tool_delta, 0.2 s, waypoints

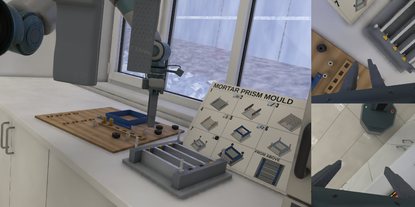R -30 14 232, 0 100 0, 21 0 98, 128. L 15 262 979, 2 100 -1, 13 -1 -99, 28. Base. Camera 361, 2 19 98, 99 -13 0

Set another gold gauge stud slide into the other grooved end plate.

R500500500500500500500 L414388497502499443500 B500500500
